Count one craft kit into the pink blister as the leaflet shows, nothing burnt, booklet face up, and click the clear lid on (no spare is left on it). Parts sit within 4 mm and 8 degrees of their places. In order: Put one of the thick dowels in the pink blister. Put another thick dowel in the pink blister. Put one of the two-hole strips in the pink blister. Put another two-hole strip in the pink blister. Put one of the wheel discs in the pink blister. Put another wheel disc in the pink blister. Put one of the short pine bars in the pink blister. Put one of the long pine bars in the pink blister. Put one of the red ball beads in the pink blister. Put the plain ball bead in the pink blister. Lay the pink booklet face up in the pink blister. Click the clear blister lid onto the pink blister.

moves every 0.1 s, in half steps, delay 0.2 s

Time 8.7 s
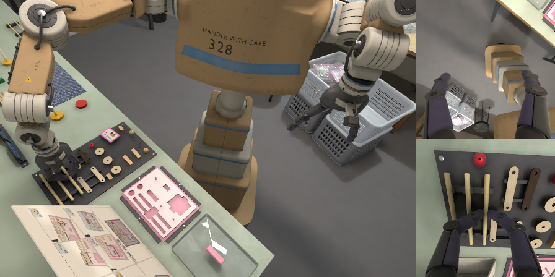C552 R400680347500600500571500571003t500490646i500510646e409580392 L578613346500600500402500519126t500575646i500426647e629527363

R531458491
R557462477
R580476468
R592490464
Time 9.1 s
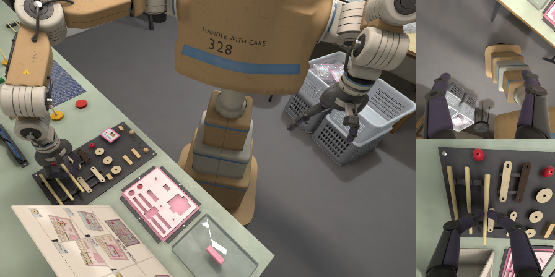C552 R406673344499600500571501571003t500490646i500510646e410575392 L578613346500600500402500519126t500575646i500426647e629527363

R600498463
R598498463
R597496461
R599496461
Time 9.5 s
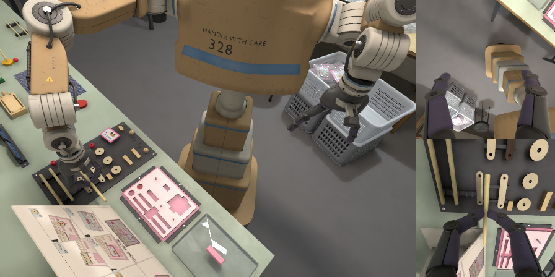C552 R427672336499600500571500571003t500490646i500510646e419576383 L578613346500600500402500519126t500575646i500426647e629527363

R600498463e574506453
R599498461498500498500e579504458
R597496461
R594498464
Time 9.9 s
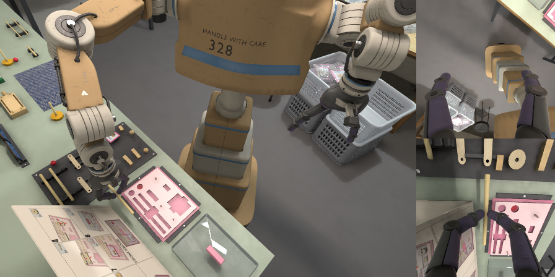C552 R445672328499600500571500571003t500490646i500510646e429577375 L578614346500600500402500519126t500575646i500426647e629527363

R577514472
R556524480
R527526492
R508520499
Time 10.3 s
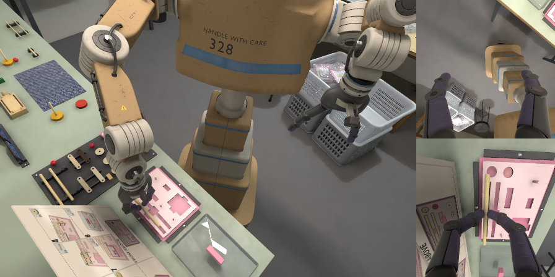C552 R465675319500600500571500571003t500490646i500510646e451581367 L579613345500600500402500519126t500575646i500426647e629527363

hold
R499500504
hold
hold
